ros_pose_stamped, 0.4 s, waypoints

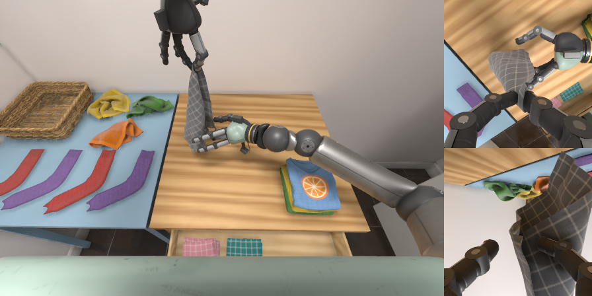R 562 33 971, 51 80 -31, -84 54 1, 40, tips 0 -30 145, 23 102 129, 0 28 147, -23 103 129. L 567 73 1190, 0 -13 -99, -64 -76 10, 0, tips 0 10 144, 23 -87 140, 0 -7 145, -23 -88 140. Base. Head 0 54. Camera 128 -1 1444, 58 0 -82, 0 -100 0
right_pose: {position: {x: 0.5621, y: 0.0329, z: 0.9712}, orientation: {x: -0.389, y: 0.711, z: 0.284, w: 0.512}}
right_gripper: {position: 0.0403}
right_thumb: {thumb_x: 0.0000, thumb_y: -0.0301, thumb_z: 0.1448}
right_index: {index_x: 0.0230, index_y: 0.1024, index_z: 0.1293}
right_middle: {middle_x: 0.0000, middle_y: 0.0279, middle_z: 0.1466}
right_ring: {ring_x: -0.0230, ring_y: 0.1026, ring_z: 0.1293}
left_pose: {position: {x: 0.5666, y: 0.0727, z: 1.1896}, orientation: {x: 0.938, y: -0.340, z: 0.020, w: 0.061}}
left_gripper: {position: 0.0000}
left_thumb: {thumb_x: 0.0000, thumb_y: 0.0104, thumb_z: 0.1441}
left_index: {index_x: 0.0230, index_y: -0.0874, index_z: 0.1400}
left_middle: {middle_x: 0.0000, middle_y: -0.0067, middle_z: 0.1453}
left_ring: {ring_x: -0.0230, ring_y: -0.0876, ring_z: 0.1397}
base: {forward: 0.0000, left: 0.0000, turn_left: 0.000}
head: {pan: 0.001, tilt: 0.950}

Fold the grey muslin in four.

right_pose: {position: {x: 0.5621, y: 0.0330, z: 0.9712}, orientation: {x: -0.389, y: 0.711, z: 0.288, w: 0.511}}
right_gripper: {position: 0.0401}
right_thumb: {thumb_x: 0.0000, thumb_y: -0.0303, thumb_z: 0.1447}
right_index: {index_x: 0.0230, index_y: 0.1029, index_z: 0.1294}
right_middle: {middle_x: 0.0000, middle_y: 0.0280, middle_z: 0.1465}
right_ring: {ring_x: -0.0230, ring_y: 0.1016, ring_z: 0.1297}
left_pose: {position: {x: 0.5663, y: 0.0723, z: 1.1896}, orientation: {x: 0.938, y: -0.340, z: 0.020, w: 0.061}}
left_thumb: {thumb_x: 0.0000, thumb_y: 0.0081, thumb_z: 0.1432}
left_index: {index_x: 0.0230, index_y: -0.0877, index_z: 0.1398}
left_middle: {middle_x: 0.0000, middle_y: -0.0046, middle_z: 0.1445}
left_ring: {ring_x: -0.0230, ring_y: -0.0877, ring_z: 0.1397}
base: {forward: 0.0004, left: 0.0001, turn_left: 0.000}
head: {pan: 0.003, tilt: 0.950}
